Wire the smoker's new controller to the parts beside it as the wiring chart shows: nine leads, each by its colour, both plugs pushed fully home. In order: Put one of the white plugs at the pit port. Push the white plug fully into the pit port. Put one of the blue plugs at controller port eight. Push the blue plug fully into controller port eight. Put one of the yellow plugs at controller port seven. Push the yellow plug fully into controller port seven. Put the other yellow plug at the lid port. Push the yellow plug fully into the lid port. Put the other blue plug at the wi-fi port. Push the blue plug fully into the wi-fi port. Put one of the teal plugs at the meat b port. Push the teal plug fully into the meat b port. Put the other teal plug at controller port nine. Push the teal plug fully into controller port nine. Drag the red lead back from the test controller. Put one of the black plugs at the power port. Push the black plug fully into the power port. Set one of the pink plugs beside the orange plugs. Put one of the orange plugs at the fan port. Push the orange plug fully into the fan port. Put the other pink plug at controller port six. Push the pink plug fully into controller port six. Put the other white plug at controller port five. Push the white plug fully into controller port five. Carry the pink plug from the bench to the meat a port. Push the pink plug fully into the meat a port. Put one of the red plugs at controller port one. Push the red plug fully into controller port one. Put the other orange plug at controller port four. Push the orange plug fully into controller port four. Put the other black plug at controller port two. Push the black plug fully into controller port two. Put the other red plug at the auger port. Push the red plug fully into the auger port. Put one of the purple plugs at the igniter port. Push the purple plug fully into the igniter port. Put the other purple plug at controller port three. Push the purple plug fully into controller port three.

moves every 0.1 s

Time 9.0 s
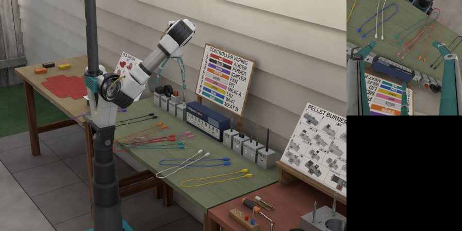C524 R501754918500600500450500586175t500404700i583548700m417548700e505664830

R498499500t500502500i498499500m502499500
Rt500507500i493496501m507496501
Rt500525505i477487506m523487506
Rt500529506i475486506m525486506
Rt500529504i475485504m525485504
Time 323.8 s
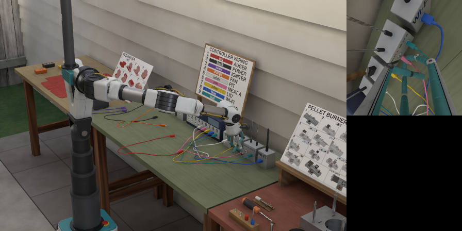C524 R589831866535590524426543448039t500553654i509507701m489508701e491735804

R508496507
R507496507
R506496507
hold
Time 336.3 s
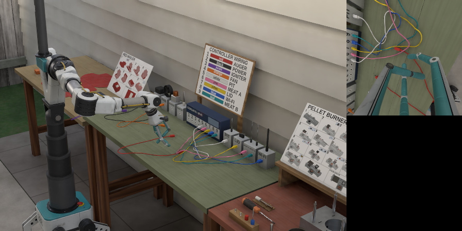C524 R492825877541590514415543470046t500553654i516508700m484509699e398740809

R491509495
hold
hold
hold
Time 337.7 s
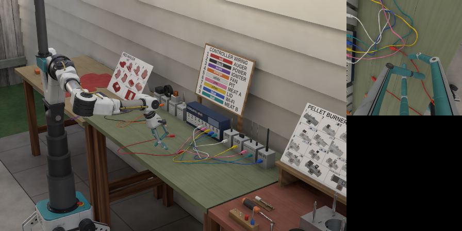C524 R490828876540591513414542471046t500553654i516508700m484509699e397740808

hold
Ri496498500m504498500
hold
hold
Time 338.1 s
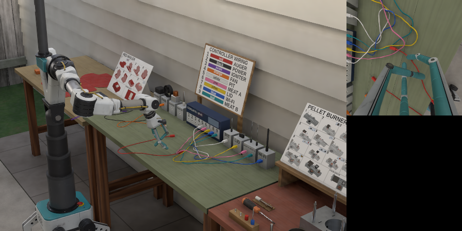C524 R490828876540591513414542471041t500553654i512506700m488507699e397740809

hold
Ri499500500
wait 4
R502504501
R506510502
R511520503
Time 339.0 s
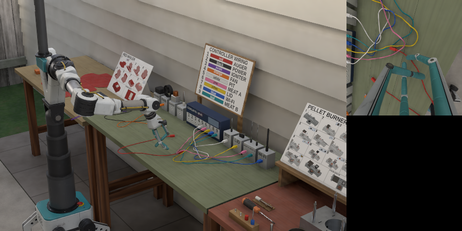C524 R492830876540591513414542471040t500553654i511506700m488507699e398740809

R513526504
R511528504
R506525503
R502519502
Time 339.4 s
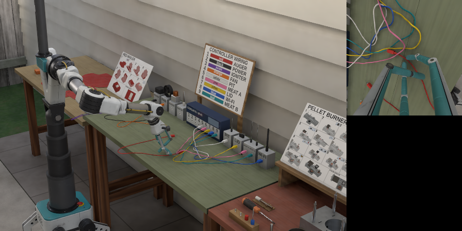C524 R495839877540591513414542471040t500553654i511506700m488507699e405738812

R500512501
R499506500
hold
Ri501503501m500501502
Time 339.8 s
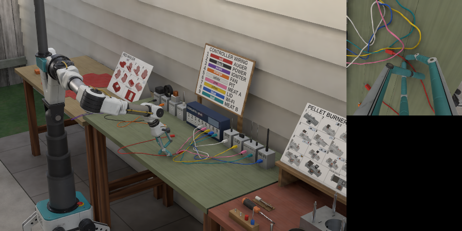C524 R495840877540591513414542471039t500553654i511505699m489505699e406738813

Ri502505501m500503502
Ri502507502m499504503
Ri502508502m498506503
Ri492501500m508500501
Ri487498499m514496499
Rm518494496
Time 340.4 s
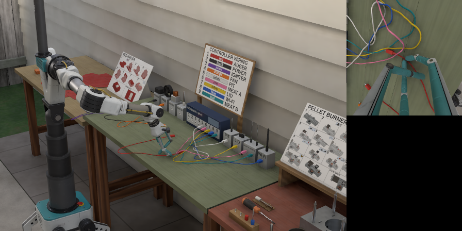C524 R495840877540590513414543471031t500553654i506504699m495503700e406738813

Rm518494493
Rm518495491
Ri492501499m516498492
Rm511499494
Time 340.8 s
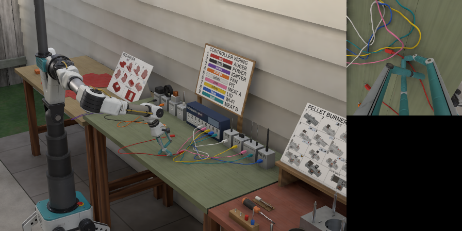C524 R495841877540591513414542471029t500553654i506502699m496500699e406738813

Rm505501497
Rm503501498
Rm502501499
hold
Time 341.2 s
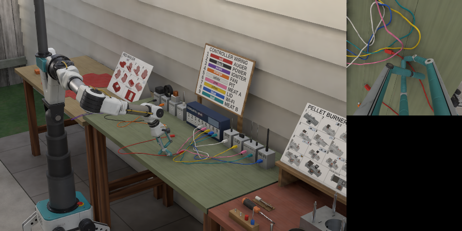C524 R495841877540591513414542471030t500553654i504502699m494501699e406738813

Rm503501499
hold
hold
R491501500
R483501499
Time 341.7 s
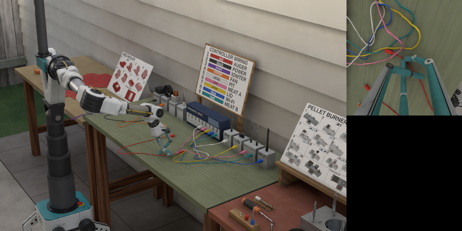C524 R495841877541590513414543471029t500553654i503501699m493500699e406738813

R476501497
R472500496
R472500495
R472500495
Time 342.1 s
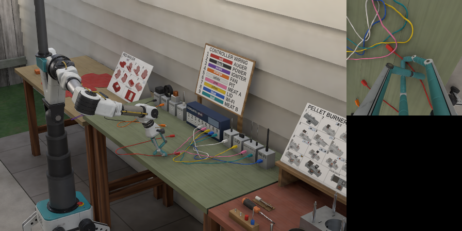C524 R488841876541590513414543471029t500553654i502501699m492500699e400739810

R472500495
R471499495
R472499495
R473499495i495503499
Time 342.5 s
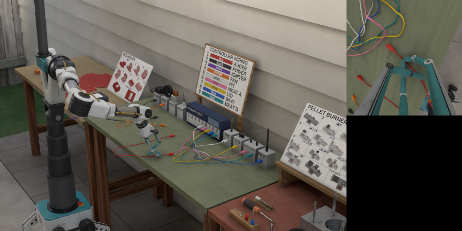C524 R480841874541590513414543471030t500553654i502502699m492500699e393740807

R480500497i493501499
R487500498i492500499
Ri491500499
Ri491500499
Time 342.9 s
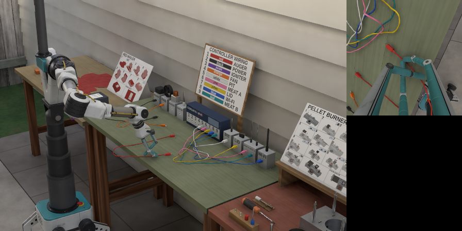C524 R476841873541590513414543471029t500553654i501501700m491500699e389740805

Ri491500498
hold
hold
Ri511510503m494509501
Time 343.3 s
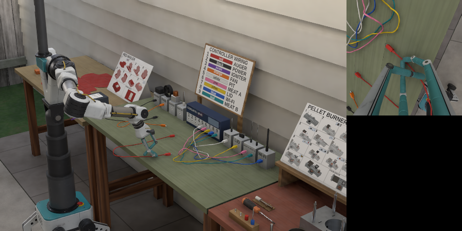C524 R476841873541590513414543471029t500553654i500501700m490500699e389740805

Ri515512503
Ri515512503
Ri517513504m492509501
Ri520514505m491511501
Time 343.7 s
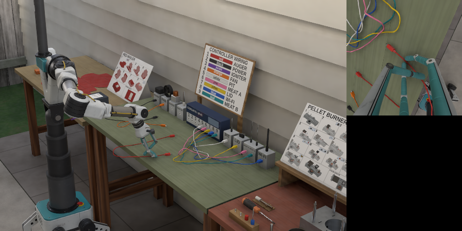C524 R476840874541590513414543471040t500553654i508506700m485508699e389740805

Ri523515505m490513501
Ri522515505m491511502
Rm494508503
Ri511511504m498503503
hold
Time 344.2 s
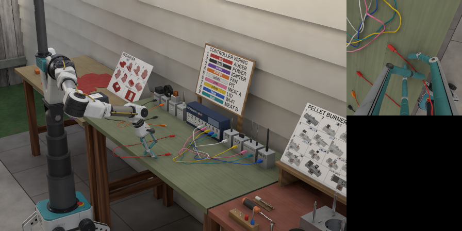C524 R476839874541590513414543471051t500553654i517509702m482513700e389740805

hold
Ri491499500m505493499
Ri486498500m508490499
Ri484499500m511488498
R500501501i486503501m504496499
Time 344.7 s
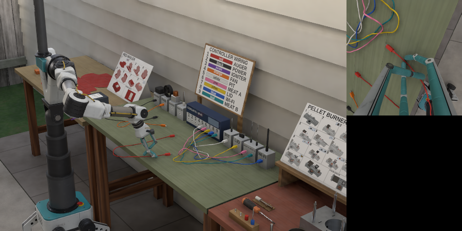C524 R476840873541591513414543471034t500553654i506502701m489503699e388740805

R498492501i496511503m497504501
R495482501i507517504m495507501
R493469504i512516502e483504495
R493458509500499500500i513505499
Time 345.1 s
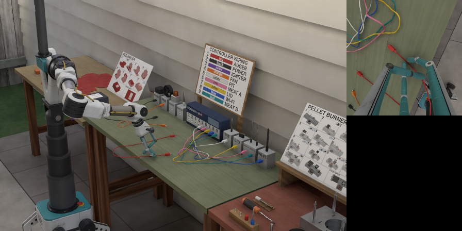C524 R475837873540591513414542471045t500553654i508517704m486508700e386740805

R498455525i510496497m499501500
R503460542i504493497
R510473557500499500500i501494498
R514486566500499500500
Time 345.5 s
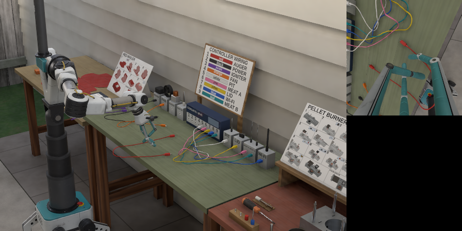C524 R475824883540591514414543471047t500553654i516511700m485509700e391739806

R516494570500498500500
R517499571
R517501572
R517502571500499500500
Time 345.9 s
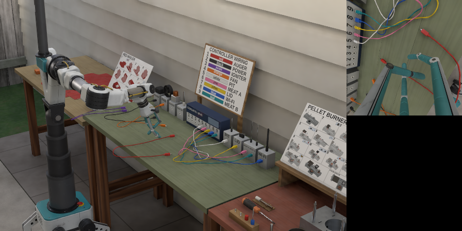C524 R481823905540591514415542469046t500553654i515509700m485509700e414735817

R517504570e563487553
R516508567501498500500e556488554
R516515555
R515521541
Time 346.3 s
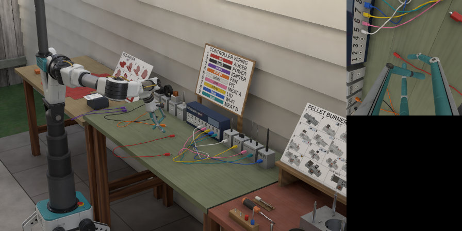C524 R486826925539591515415542468046t500553654i515509700m485509700e433731835

R513521525
R510518514
R506511506
hold
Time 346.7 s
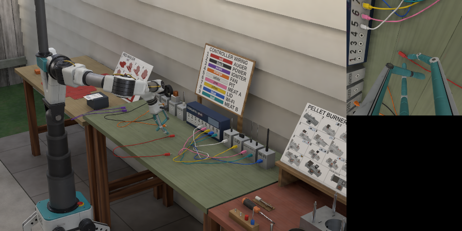C524 R491832932539591515415542468046t500553654i515509700m485509700e439731842

hold
hold
hold
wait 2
R506501504
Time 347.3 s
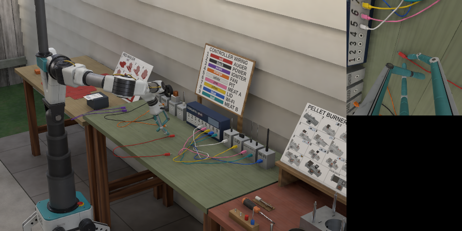C524 R491833932539591516415542468046t500553654i515509700m485509700e439732842

R513504507499499500500
R516511509
R515516509
R509516506
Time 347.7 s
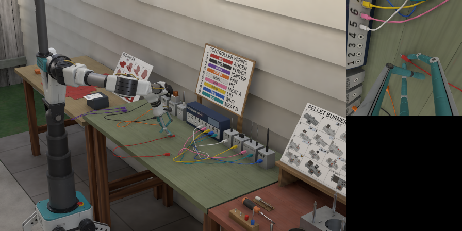C524 R496837934539591515415542467046t500553654i515509700m485509700e442732846

R504513503
hold
R499503500
hold
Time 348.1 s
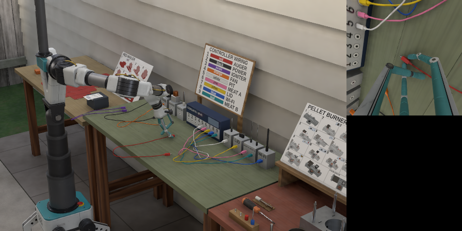C524 R497839935539591515415542467046t500553654i515509700m485509700e443734848

hold
hold
Ri493496500m506497501
hold
Ri493496500m507496500
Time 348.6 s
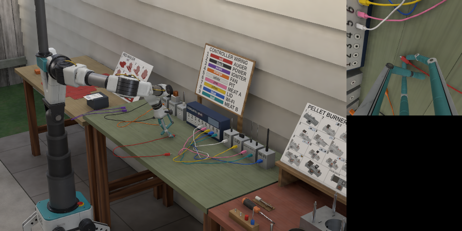C524 R497840935539591515416542467040t500553654i511506701m488506701e443734848

Ri492495498m509495498
Ri490495498m510495497
Ri488496496m512496496
Ri486498495m514497495
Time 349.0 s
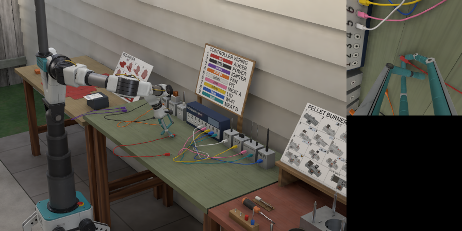C524 R497840935539591515416542467037t500553654i510503701m489503701e443734848

Ri484500495m515500495
Ri483501495m517501495
hold
hold
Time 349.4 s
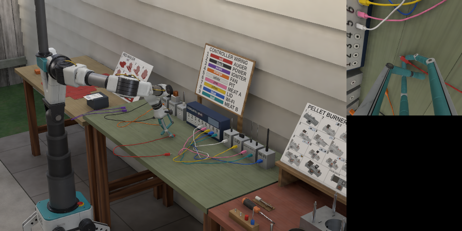C524 R497840935539591515416542467037t500553654i510505701m490505701e443734848

hold
R497489500500499500500
R495479500500498500500e495493492
R494464503500496499500e493487487
R495455508500495500500
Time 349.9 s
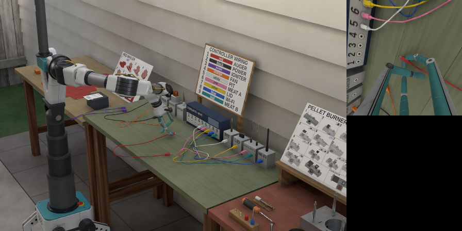C524 R496835935539591516416542465038t500553654i510505701m490505701e442732846

R503455525500493500500
R513463543500493500500
R522477559500492500500
R528491566500492500500
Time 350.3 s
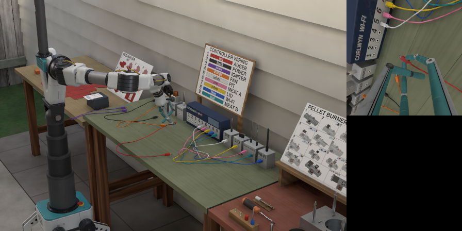C524 R499823945538591519419542459038t500553654i510505701m490506701e445728852

R529501568500492500500e527501561
R529509564500492499500
R526517552501492499500
R523523538501493499500
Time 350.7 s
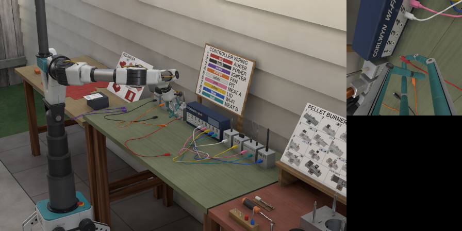C524 R508825965536591522423542452038t500553654i510505701m490506701e452729871

R519521524501495499500
R515513515
R510506509
hold
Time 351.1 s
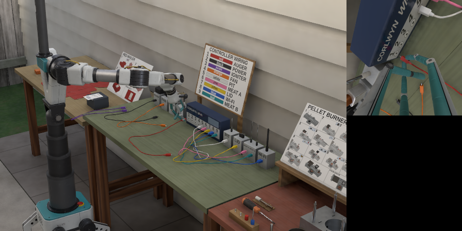C524 R514831972535591524425542449038t500553654i510505701m490506701e454733878

hold
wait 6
R498498500
hold
hold
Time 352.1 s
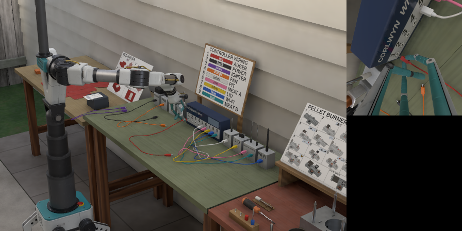C524 R514831972535590524425543449038t500553654i510505701m490506701e454733879

R500498501499502500500
R501498503499504501500
R503498504499504501500
R504498506
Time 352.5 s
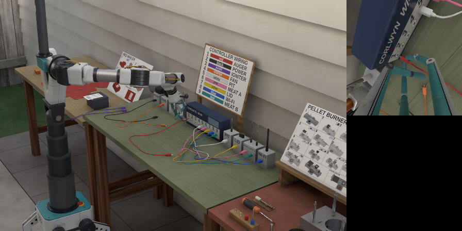C524 R515831973535591522423542451038t500553654i510505701m490506701e455733880

R505498506
R506497505
R506497505
R506496506
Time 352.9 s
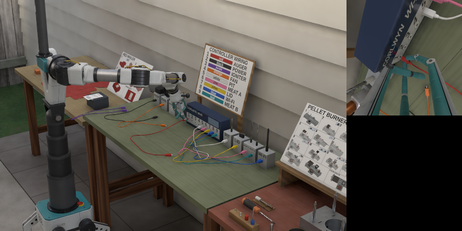C524 R517831974535591522423541452039t500553654i510507701m490508701e455734883

R506496506
R505497506
hold
hold
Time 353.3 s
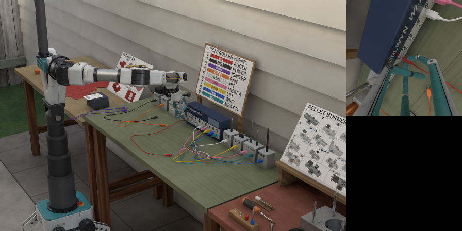C524 R518830975535591521423541452042t500553654i510510701m490512701e455734884

R500499501
R497500499
hold
hold
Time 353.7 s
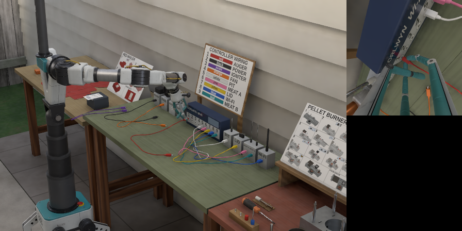C524 R518830975535591522423541452041t500553654i510509701m490510701e455734884

hold
hold
Ri507504500m493504500
Ri506504500m494504500
hold
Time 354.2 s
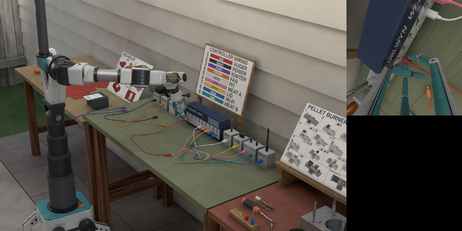C524 R518830975535591522423541452048t500553654i515512701m485513701e455734884

Ri504501500m496501500
Ri501499499m499498499
Ri501498499m499497499
Ri500498499
Rm500499499
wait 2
R493499496500499500500
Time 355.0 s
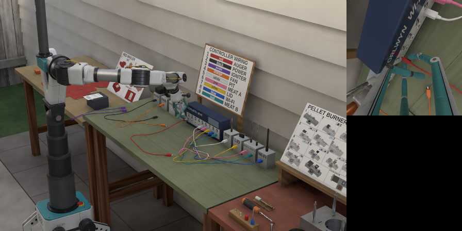C524 R518830975535591522423541452049t500553654i517510700m483510699e455734883

R488500493500498499500
R485501490501497499500
R485502491501497499500
R489501494
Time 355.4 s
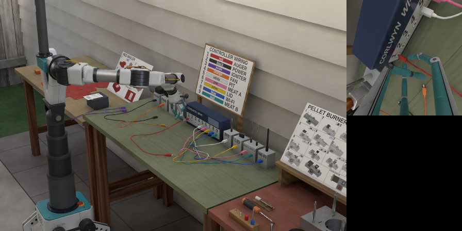C524 R515831972535591523424542450049t500553654i517510700m483510699e454734879

hold
hold
hold
hold
Ri486492498m514491499
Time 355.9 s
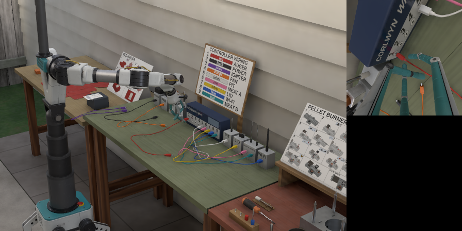C524 R513831972535590524425543450049t500553654i517510700m483510699e454734878

hold
Rm511493498
Ri493496498m507496498
Ri489494496m510495496
Ri485493494m514493494
